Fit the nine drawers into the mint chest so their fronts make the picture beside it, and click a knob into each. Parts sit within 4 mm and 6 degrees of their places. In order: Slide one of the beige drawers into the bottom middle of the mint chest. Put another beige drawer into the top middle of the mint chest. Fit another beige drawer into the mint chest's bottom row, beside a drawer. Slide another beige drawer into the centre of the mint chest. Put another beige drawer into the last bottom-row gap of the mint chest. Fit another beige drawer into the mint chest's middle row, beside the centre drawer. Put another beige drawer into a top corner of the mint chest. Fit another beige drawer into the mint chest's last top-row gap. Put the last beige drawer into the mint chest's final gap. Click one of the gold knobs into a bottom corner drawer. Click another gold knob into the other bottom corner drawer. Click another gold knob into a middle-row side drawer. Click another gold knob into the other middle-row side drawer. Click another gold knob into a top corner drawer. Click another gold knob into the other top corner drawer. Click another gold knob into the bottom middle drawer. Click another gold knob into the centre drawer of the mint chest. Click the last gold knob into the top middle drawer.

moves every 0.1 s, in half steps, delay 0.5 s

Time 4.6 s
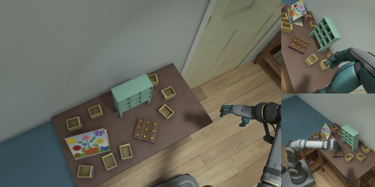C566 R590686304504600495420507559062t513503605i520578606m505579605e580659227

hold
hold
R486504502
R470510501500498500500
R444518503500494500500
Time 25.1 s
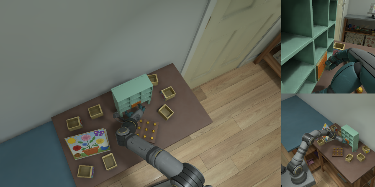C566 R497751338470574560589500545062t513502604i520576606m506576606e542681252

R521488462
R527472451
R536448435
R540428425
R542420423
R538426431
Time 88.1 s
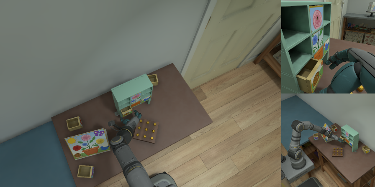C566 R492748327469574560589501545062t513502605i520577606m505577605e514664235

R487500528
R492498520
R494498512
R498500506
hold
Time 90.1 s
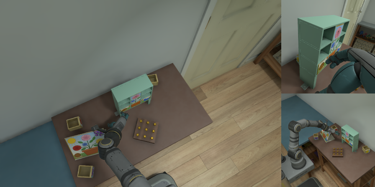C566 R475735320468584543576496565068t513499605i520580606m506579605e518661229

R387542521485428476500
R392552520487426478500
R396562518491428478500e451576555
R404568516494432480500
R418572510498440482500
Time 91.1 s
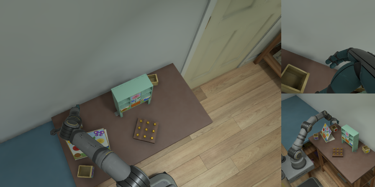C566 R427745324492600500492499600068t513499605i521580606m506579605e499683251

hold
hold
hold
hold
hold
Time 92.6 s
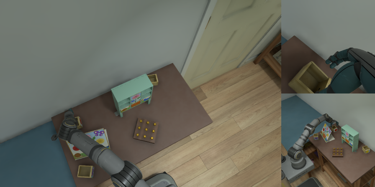C566 R420761325500600500470500595068t513499605i520580606m506579605e493696256

Rt500504500i500496500m500495500
Rt500499500i500496500m500499500
Ri500496500m500501500
Ri500496500
Ri500496500
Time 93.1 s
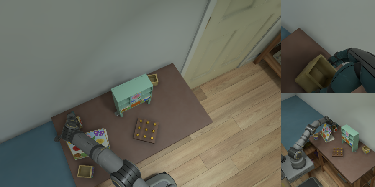C566 R420768325500600499470501595055t513505605i520574606m505571605e492699257

Rt500504500i500499500m500498500
Rt500513500i500496500m500494499
Rt501521498i500493499m500490498
Rt501521498i499491499m500490498
Rt501521497i499489498m500489498
Ri499488499m499488498
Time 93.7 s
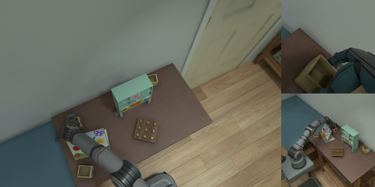C566 R420768325500600499470501595052t513504605i520568606m505570605e492699257

R502496500
R502482500t501521497
R502462500
R508436500500504500500
R518416500500508500500e514456484
R536396497500516500500e523438477
R554382491500524500500
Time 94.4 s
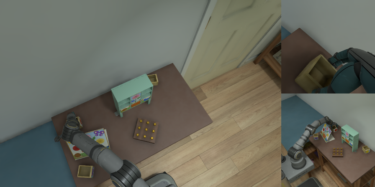C566 R420769325500600499470501595048t513508605i520568606m505568605e492699257

R574378484500534500500
R591382478498542502500
R603394468498548502500
R613406459498554502500
R619428447498560502500
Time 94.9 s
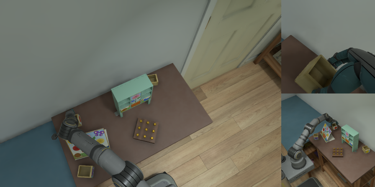C566 R423755325500600500474500597048t513507605i520568606m505568605e494692255

R623450439496564502500
R624480431496568500500
R622506425496570498500
R616538425498570496500
R608564426498568496500
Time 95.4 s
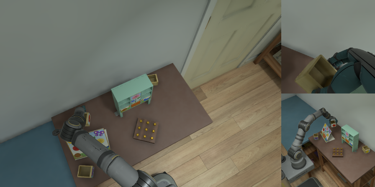C566 R441731319498600499505501600048t513507605i520568606m505568605e506673245

R596590434498564494500
R583608442498558494500
R569622452498552496500
R557626463500546498500
R543620475500538498500e461524531
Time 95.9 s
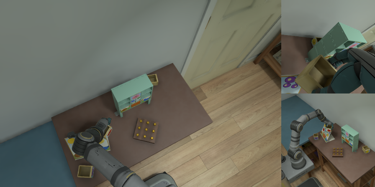C566 R467727304496600499552503585048t513507605i520568606m505568605e517662232

R528606485500528498500e457528533
R514584492500516498500
R506562498500508500500
R502536502
hold
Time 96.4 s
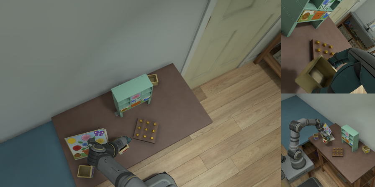C566 R485750291499600500583501556048t513507605i520568606m505568605e517662232

hold
hold
Rt501517498i499492499m500492498
Rt500506500i500497500m500497500
Rt500499500i500501500m500501500
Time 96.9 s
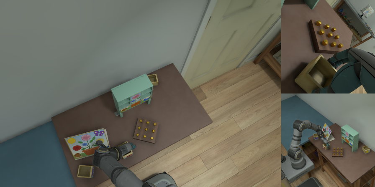C566 R488768289500600500590500544048t513507605i520568606m505568605e510667238

Rt500499500
Rt500499500i500502500m500502500
Rt500498500i500503500m500502500
Rt500497500i500504500m500504500
Rm500503500
R502500500t500497500i500505500m500505500
R502500498506500504500t500499500
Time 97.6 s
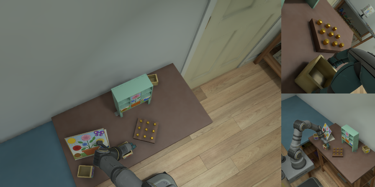C566 R488768289499600500590501545052t513505605i520569606m505569606e509667238

R502500496514500506500
R504500492522500513500
R506502488530500515500
R508502486536500519500
R506502484540500521500
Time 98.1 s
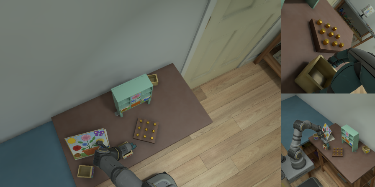C566 R488768289499600500590501545060t513502605i520575606m505574606e509667238

R506502486542500521500
R506502486542500521500
R508504486542500519500
R508504488538500519500
R506504490534500517500
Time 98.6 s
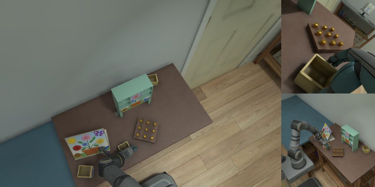C566 R489769288489597520589501545062t513502605i520576606m505576606e512665233

R504502492528500515500t500502500m500497500
R504502494522500513500t500504500i500498500m500495500
R502502496516500510500t500504500
R502500498510500506500t500504500m500495500
Rt500504500i500498500m500495500
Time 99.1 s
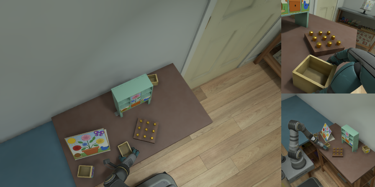C566 R490769286476584548589500545062t513502605i520576606m505576606e512663228

Rt500504500i500498500m500495500
Rt500499500i500498500m500500499
Ri500498500
Ri500497500
hold
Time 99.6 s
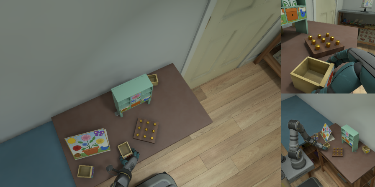C566 R490769285469575559589500546054t513506605i520574606m505570606e509664227

Ri500497500
Ri500497500
hold
R502502502500502500500i500501500
Rt500508500i500498499m500497500
Rt501516499i500494499m500493499
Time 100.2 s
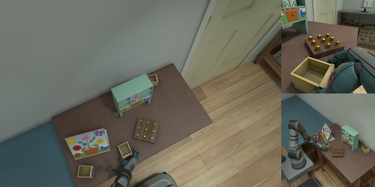C566 R490769284469574559589500546053t513505605i520570606m505570605e509664227

Rt501522498i499490499m500490499
Rm500491498
Rt501521497i499488499m500489498
R500492502
R500482502m500489498
R502468508
R504460520
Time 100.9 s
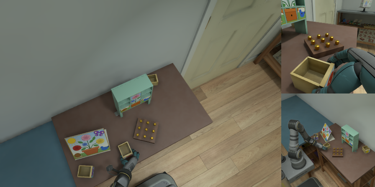C566 R490769285470574560589500545048t513508605i520569605m505569605e508664227

R505450542
R506440568500502498500
R512428588
R518418602502502498500
R522412605502498500500
R526412601504494502500
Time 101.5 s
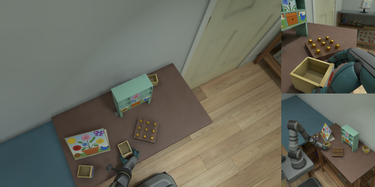C566 R490765286470575560589500545048t513508605i520568605m505568605e513662226

R526420591504492504500
R522434577504492504500
R513454562
R501474548502498502500
R493490532
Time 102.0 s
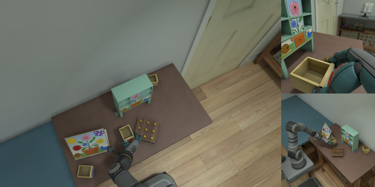C566 R493749304471575560590499544048t513508605i520568605m505568605e522659225

hold
hold
R500500502
hold
hold
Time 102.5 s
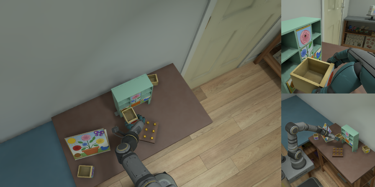C566 R496736320467573560588501548048t513508605i520568605m505568605e526659225

R498498510498500500500
R494498518496500498500
R489498526
R487500528
R485500532
R483500534
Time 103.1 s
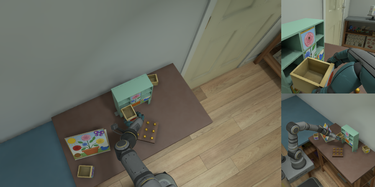C566 R495736322467573560588501548048t513508605i520568605m505568605e525659226

R483500536
R485500532t501516498i500492499m500492498
R487500528t500506500i500497500m500497500
R492500520t500499500i500501500m500501500
R494500512t500499500
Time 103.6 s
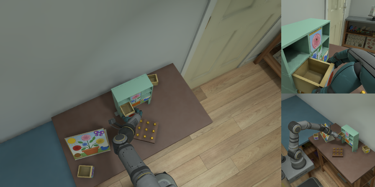C566 R493736327468574559588500548048t513508605i520568605m505568605e522660229

Rm500501500
hold
R502500502500502500500
hold
Rt500501500
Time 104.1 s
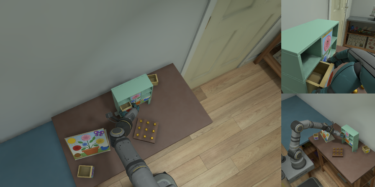C566 R490736334468574559588501548051t513506605i520569606m506569605e518663234

hold
R500498500t500497500i500505500m500504500
Rt500496500i499506500
Ri500505500
Rt500499500m500503500
R502500494t500499500i500502500m500504500
R506500482m500503500
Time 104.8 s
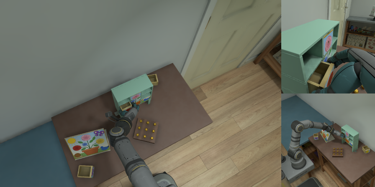C566 R490736334468574559588500547052t513505605i520570605m506570605e517663234

R513500470
R517500462
R513502462
R497504468500502500500
R479508478
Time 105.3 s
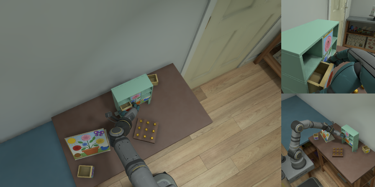C566 R490736333468574559588500547061t513502605i520576606m506576605e517663234

R466510491498504498500
R464508507
R469504523
R475502531
R483500532
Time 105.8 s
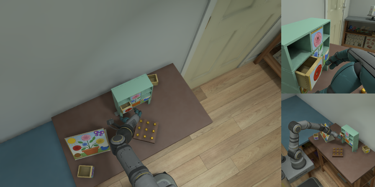C566 R491736326468574559588500547063t513501605i520576606m506576605e521661230

R489500526
R494498518
hold
hold
Ri501500500
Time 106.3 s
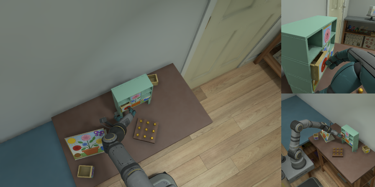C566 R484738329470575559589500545063t513501605i520577606m506576605e516663233

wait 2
R506500490t500498500i501504500m500503500
R512500480502498500500i502505500
R515500472506494498500t500498500i501503500
R513500474510486494500
R506502480516478490500i499499500
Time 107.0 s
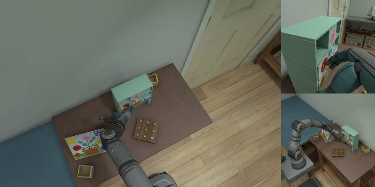C566 R483738331470575559589500545063t513501605i519576606m506576605e514664235

R502502482520472486500
R498504484522470485500
R494502484524468483500
R492504486526466481500
R490504486528464481500
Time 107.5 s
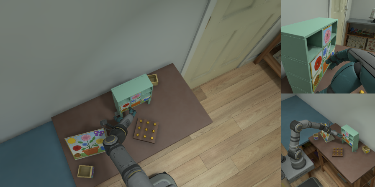C566 R485737327468573561587496550068t512499605i521580606m506579605e517663232

R488504486530464481500
R486504486532462479500e484506504
R482504484535460475500e480508510
R480504482537456473500e478510515
R480504480539454469500
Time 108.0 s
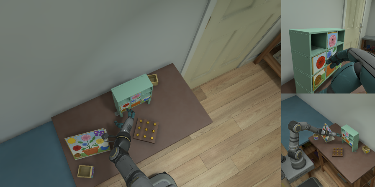C566 R484738324462566565571475566068t513499605i520580606m506579605e518661229

R481506478541450467500
R479508474543448465500
R477508471543446463500
R477506469543446461500
R477506467543444461500
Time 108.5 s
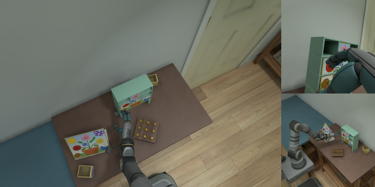C566 R481738320454557568542447573068t513499605i520580606m506579605e515662231

R479508466543444459500
R477508463541442459500
R477506461539442459500
R477506459537442459500
R477506455535440459500e488506500
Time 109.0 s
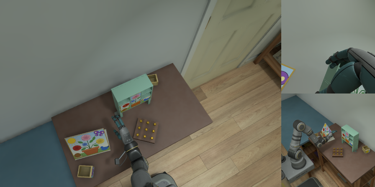C566 R475740314443550565496419559068t513499605i520580606m506579605e510667237

R477508453535438459500e488504496
R475508449533434461500e490502492
R475510445531432461500e492500490
R475510441531430461500
R473512437531426463500
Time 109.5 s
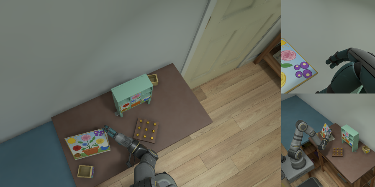C566 R470741305433552553451415521068t513499605i520580606m506579605e508670241

R472514433531424463500
R470516431533422465500
R468518429535420465500
R466520427535420467500e471506471
R466526427537420467500
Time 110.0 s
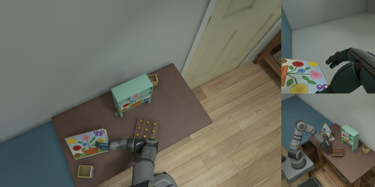C566 R464744292429562532430435471068t513499605i520580606m506579605e506670240

R468530431539424469500
R469532443537432473500
R473532455533442477500
R479532472526456483500
R484528484520468486500
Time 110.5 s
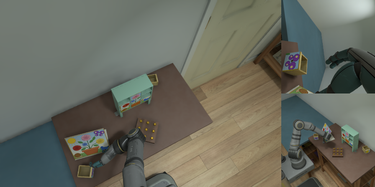C566 R457748276436576508450467420068t513499605i520580606m506579605e502670235

R492520494512482492500
R496510498506492496500
hold
hold
R502498502
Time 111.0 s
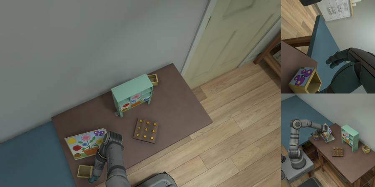C566 R451756265449586502489496401068t513499605i520580606m506579605e496672228

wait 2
R492524500500500502500
R484546500t500503500i500498500m500497500
R478562501t500505500i500496500m500495500
R478558501e466540511
R486538502t500505500i500496500m500495500
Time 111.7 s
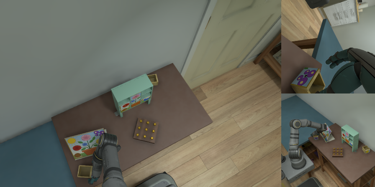C566 R450757265451587503494500400068t513499605i520580606m506579605e494673227

R494518502t500505500i500496500m500495500
Ri500496500m500495500
Rt500504500i500496500m500495500
Rt500504500i500496500m500495500
Rt500499500i500496500m500501500
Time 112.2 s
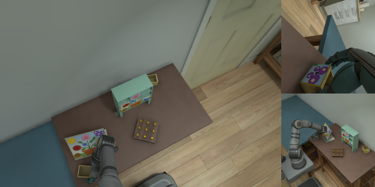C566 R447768265450587503494500400060t513503605i520576606m506575605e489679230

Ri500496500m500501500
Rt500503500i500499500m500498500
Rt501513499i500496499m500493499
Rt501521498i500493499m499490498
Rt501522497i499491499m499490498
Rt501522497i499489499m499488498
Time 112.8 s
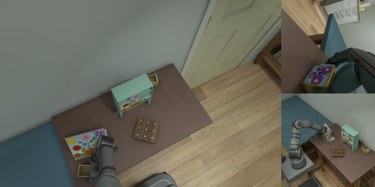C566 R446769265450587503494500400051t513507605i520570606m506570605e488680230

hold
hold
R502480500
R504460502
R514434506500504500500
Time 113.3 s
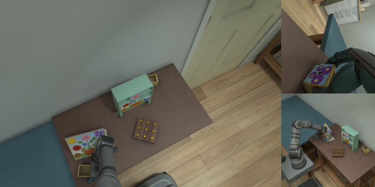C566 R446769265450587503494500400048t513509604i520569605m505569605e488680230

R530416515500508500500
R559406529500518500500
R587406548500530500500
R607416564498538500500e570452498
R616428579498544500500e560464505
R618440589498546500500
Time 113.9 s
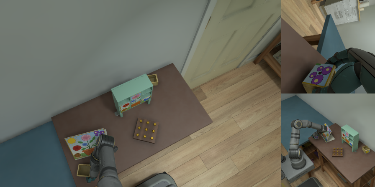C566 R447763265450587503494500400048t513508605i520569605m505568605e490677229

R618448595500546500500
R616454601500546498500
R614458603500546498500
R612460607502544500500
R612462607502542500500
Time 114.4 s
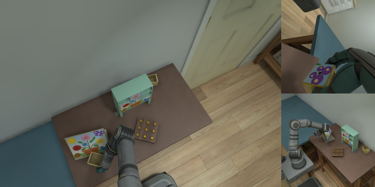C566 R465744276452587514472500404048t513508605i520569605m505568605e504666227

R612462607502542500500t500522496m500489497e506526566
R610462605502542502500e512532570
R606464604504540502500
R600466602504538502500
R584470594504534500500
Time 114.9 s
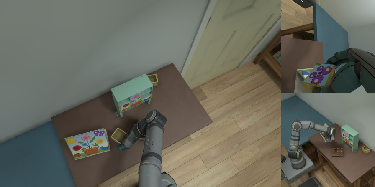C566 R490734298460587529441500419048t513508605i520569605m505568605e511665234

R562476583502530500500
R533484565502522500500
R507492548
R495496528
hold
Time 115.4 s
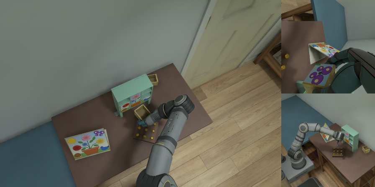C566 R514726321470586542419500441048t512509604i520569605m505569605e514672250

hold
hold
hold
hold
hold
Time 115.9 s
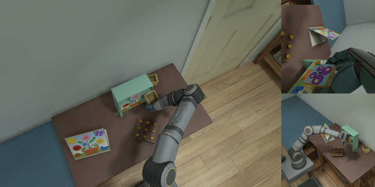C566 R522723335477586546411501454048t512509604i520569605m505569605e519677258

R498500498
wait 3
R498498510498500500500
R496498518
R491500526496500502500
R487500528
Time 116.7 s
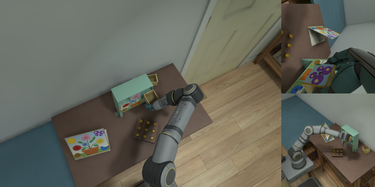C566 R521723335477585546411501454048t512509604i520569605m505569605e519677258

R485500532
R483500536
R483500536502500500500
R483500534t501517498i499492499m500491498
R485498528t500506500i500497500m500497500
R489500522t500499500i500501500m500501500
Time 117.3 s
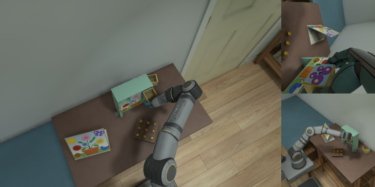C566 R520723338476586545411499454048t512509604i520569605m505569605e520680261

Rt500499500i500501500m500501500
Rt500499500i500502500m500502500
Rt500499500
R500498500
hold
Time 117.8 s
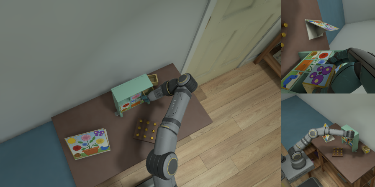C566 R516723346476586545411500453048t512508604i520569605m505569605e523685266

Rt500496500i500504500m500503500
Rm500504500
Rt500498500
hold
R500500498t500499500i500502500m500502500
